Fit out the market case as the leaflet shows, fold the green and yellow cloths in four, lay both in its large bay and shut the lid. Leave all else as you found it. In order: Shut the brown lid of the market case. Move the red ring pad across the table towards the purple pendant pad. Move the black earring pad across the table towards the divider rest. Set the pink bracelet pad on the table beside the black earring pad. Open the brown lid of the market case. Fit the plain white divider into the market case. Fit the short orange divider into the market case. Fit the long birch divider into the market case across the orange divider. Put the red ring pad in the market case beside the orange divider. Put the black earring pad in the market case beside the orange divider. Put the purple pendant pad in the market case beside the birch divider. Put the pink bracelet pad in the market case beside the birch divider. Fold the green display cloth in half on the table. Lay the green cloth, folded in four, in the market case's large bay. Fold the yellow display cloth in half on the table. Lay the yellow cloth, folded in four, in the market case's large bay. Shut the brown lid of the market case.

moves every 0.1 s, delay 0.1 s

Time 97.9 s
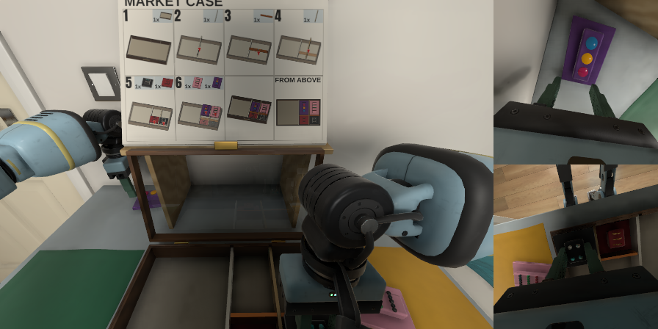C532 R524587271501596473400500498033e601537285 L413594363503600501519500402055e398541286 E500532

R500507500
R500507500
R500506500
R500506500
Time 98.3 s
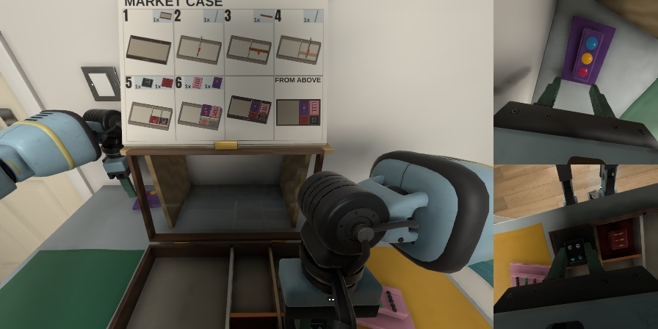C532 R525591271501596473400500498033e601539285 L413594363503600501519500402055e398541286 E500532

R500505500
R500504500
hold
hold
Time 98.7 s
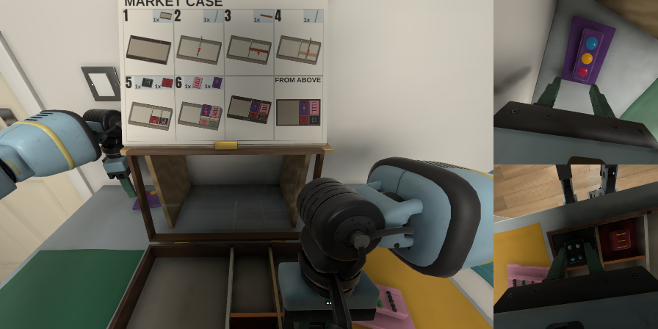C532 R525592271501596473400500498033e601540285 L413594363503600501519500402055e398541286 E500532

hold
R500505500
R500510500
R500512500
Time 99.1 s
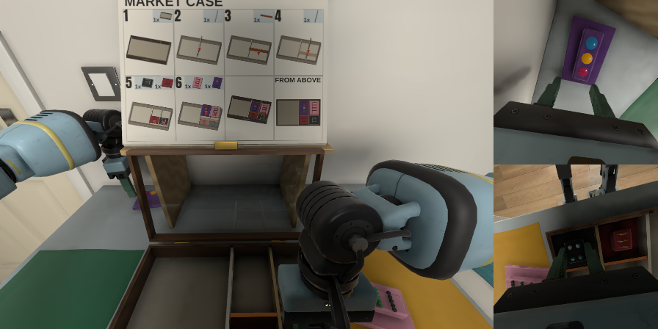C532 R525595271501596473400500498033e601541285 L413594363503600501519500402055e398541286 E500532

R500512500
R500510500
R500507500e500501500
R500504500e500499500
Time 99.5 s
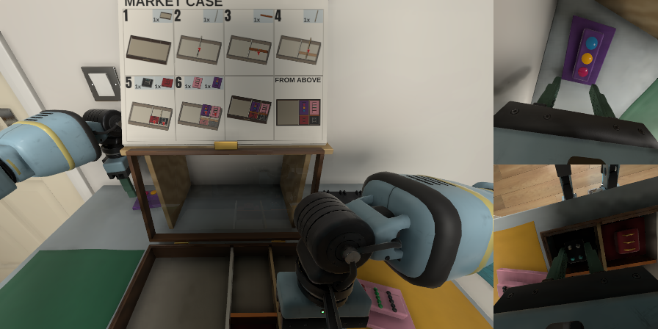C532 R524599271501596473400500498033e601543285 L413594363503600501519500402055e398541286 E500532

hold
hold
hold
R500503500499500500512
hold
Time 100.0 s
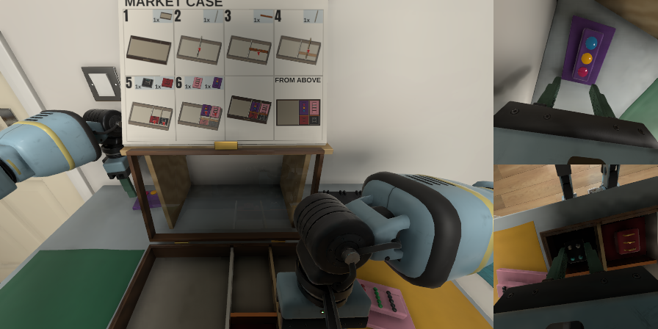C532 R524599271501596473400500498034e601543286 L413594363503600501519500402055e398541286 E500532

hold
R500500500
hold
hold
L504500499
